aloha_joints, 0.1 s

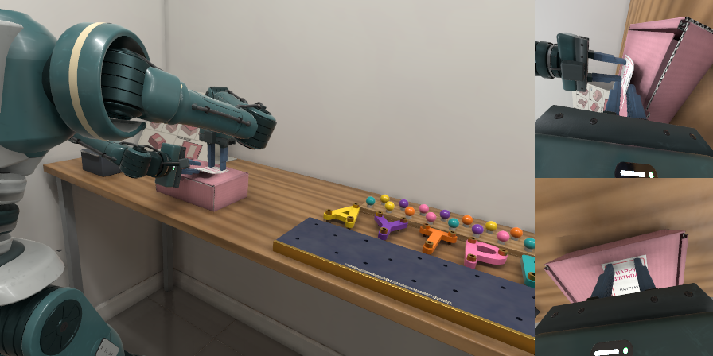R joints 67 38 -64 79 70 -97 60, 541 -249 89, 1 0 -100, -42 -91 0, 36. L joints 68 -10 -109 89 -8 -78 12, 451 -209 103, 88 -39 -26, -24 10 -96, 12. Torso joints 401. Base. Camera -492 -550 408, 94 13 -31, 16 -99 7
[1.194, -0.182, -1.905, 1.549, -0.147, -1.369, 0.212, 0.11, 1.168, 0.666, -1.112, 1.381, 1.217, -1.699, 1.049, 0.33, 0.401, 0.000, 0.000, 0.000]

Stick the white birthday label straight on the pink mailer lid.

[1.207, -0.164, -1.917, 1.627, -0.137, -1.426, 0.218, 0.11, 1.159, 0.659, -1.118, 1.364, 1.216, -1.689, 1.040, 0.33, 0.400, 0.000, 0.000, 0.000]
